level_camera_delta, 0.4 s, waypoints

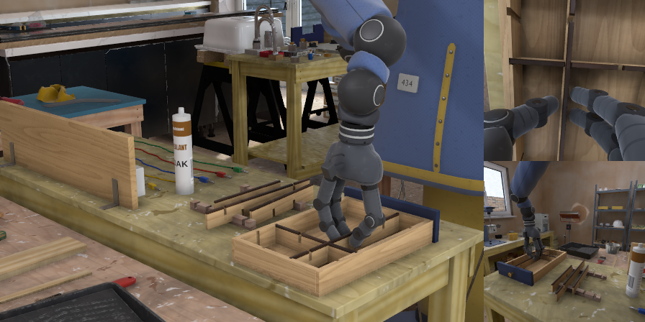R 179 504 1259, -6 100 6, -68 -8 73, 13, tips 0 -19 176, 15 17 178, -15 17 178. Camera 550, -1 28 96, 100 2 0

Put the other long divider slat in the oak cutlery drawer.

R484432526499500500501t500500500i500500500m500500500
